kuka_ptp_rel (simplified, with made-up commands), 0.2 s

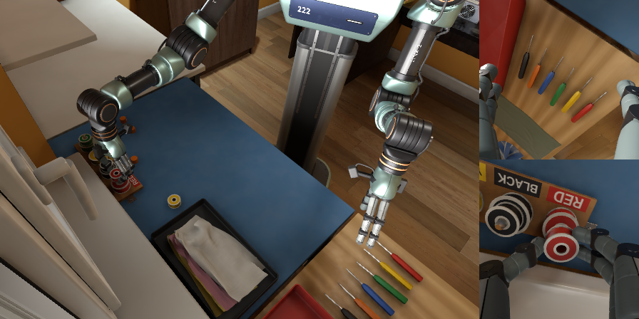R joints 36 22 56 18 -89 -96, 599 -440 79, 8 -1 -100, 10 99 0, 29, tips 0 -23 145, 12 22 146, -12 25 147. L joints 10 0 113 0 -99 0, 534 235 165, 40 0 -92, -92 0 -40, 126, tips 0 75 145, 12 -74 147, -12 -74 147. Torso joints 734. Base. Camera 1006 56 837, -61 -19 -77, -36 93 5

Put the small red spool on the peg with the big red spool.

R: PTP_REL {A1 0.04, A2 -0.15, A3 -0.86, A4 -0.13, A5 0.80, A6 -0.19}
R: GRIP(13.9)
